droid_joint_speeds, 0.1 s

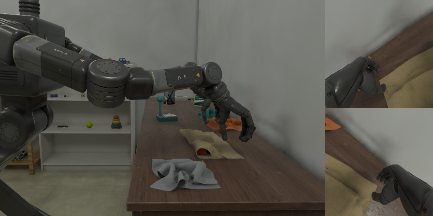R joints 72 20 -62 56 45 -62 29, 697 -162 865, -1 0 -100, 100 7 -1, 40, tips 15 19 124, 21 74 125, 4 74 125, -12 75 122, -28 77 109. L joints 64 4 -43 54 18 -73 38, 685 78 860, -1 0 -100, -100 -9 1, 40, tips 15 -19 124, 21 -74 125, 4 -75 125, -12 -75 122, -27 -77 109. Torso joints 276. Base. Camera 429 -964 1108, 5 98 -18, 100 -4 1

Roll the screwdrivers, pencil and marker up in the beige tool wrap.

[0.04, -0.11, 0.02, -0.27, 0.05, 0.07, -0.13, 0.58, 0.000, 0.000, 0.000, 0.000, 0.000, 0.000, 0.000, 0.000, 0.000, 0.000, 0.000, 0.000, 0.000, 0.000, 0.000, 0.05, -0.06, 0.01, -0.19, -0.02, 0.11, 0.01, 0.58, 0.000, 0.000, 0.000, 0.000, 0.000, 0.000, 0.000, 0.000, 0.000, 0.000, 0.000, 0.000, 0.000, 0.000, 0.000, 0.000, 0.000, 0.000, 0.00]
